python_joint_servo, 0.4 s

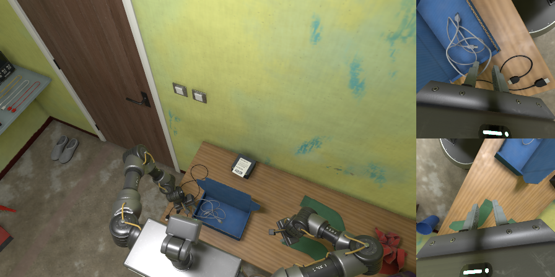R joints 103 53 -125 132 -57 -6 -152, 377 -299 321, -1 17 -99, 71 70 11, 30. L joints 76 30 -145 103 -9 -20 -173, 394 196 96, 9 -34 -94, -62 72 -32, 30. Torso joints 934. Base. Camera -61 -196 1793, 46 25 -85, 41 -91 -5
right.servo_j([1.806, 0.928, -2.183, 2.300, -1.000, -0.112, -2.656])
right.gripper.move(0.030)
left.servo_j([1.323, 0.522, -2.523, 1.805, -0.156, -0.341, -3.012])
left.gripper.move(0.030)
torso.move(0.934)
base.move(0.000, 0.000, 0.000)

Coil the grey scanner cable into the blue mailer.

right.servo_j([1.806, 0.931, -2.183, 2.296, -0.999, -0.109, -2.663])
left.servo_j([1.287, 0.483, -2.534, 1.735, -0.129, -0.309, -3.006])
